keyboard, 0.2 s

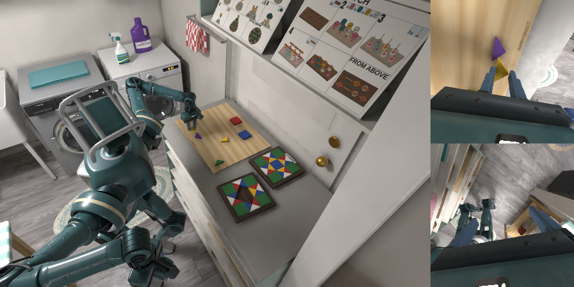R -178 785 240, 0 100 0, -19 0 -98, 110. L -139 1029 1140, -1 100 0, -85 -1 -53, 29. Base. Camera 1099, 0 72 70, 100 0 0

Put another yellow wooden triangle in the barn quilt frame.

L> d22 r1 s40 e1 x2
